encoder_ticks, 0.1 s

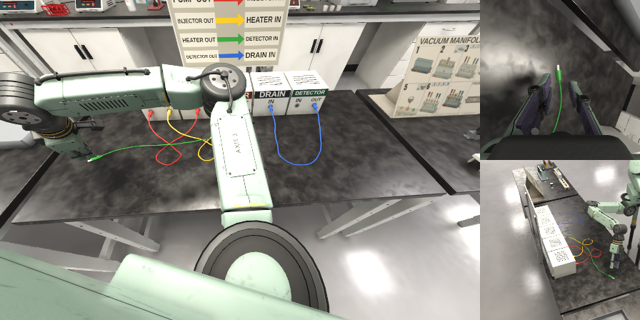R joints -17 107 -83 102 84 -75 -12, 433 571 873, 18 46 -87, 66 60 45, 30. Torso joints 530. Base. Head 14 53. Camera 228 18 1251, 59 14 -79, 24 -97 0
1855,3263,1106,3214,3004,1190,1917,30,530,0,0,2048,2204,2647

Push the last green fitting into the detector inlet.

1850,3257,1105,3212,2997,1195,1910,30,532,0,0,2048,2204,2646
